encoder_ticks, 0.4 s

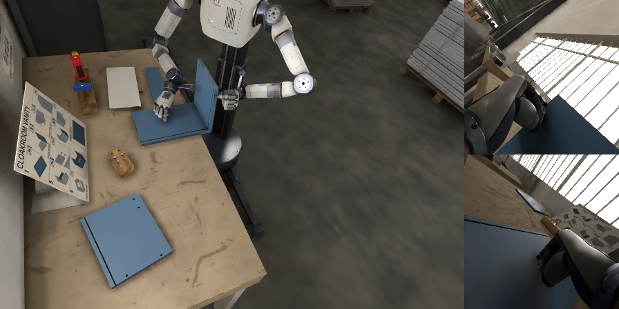R joints 18 25 -53 102 -20 -51 60, 544 -56 875, 40 8 -91, 90 16 40, 0, tips 21 44 80, 17 51 125, 6 44 75, -10 41 66, -23 39 60. L joints 46 53 -106 120 -74 -93 -161, 466 172 1086, 78 -60 20, -53 -79 -30, 0, tips 21 -44 80, 18 -45 123, 6 -44 75, -10 -40 66, -22 -39 60. Torso joints 810. Base. Camera 1385 538 1888, -63 -16 -76, -43 89 16
2251,2330,1442,3205,1825,1462,2731,0,21,44,80,17,51,125,6,44,75,-10,41,66,-23,39,60,2569,2653,846,3409,1210,995,215,0,21,-44,80,18,-45,123,6,-44,75,-10,-40,66,-22,-39,60,810,0,0,2048

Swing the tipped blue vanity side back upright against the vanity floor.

2256,2321,1437,3164,1832,1474,2731,0,22,45,81,16,57,126,6,43,75,-10,40,67,-23,39,60,2495,2592,832,3279,1166,923,297,0,21,-44,80,18,-46,123,6,-43,75,-10,-40,66,-22,-39,59,810,0,0,2048
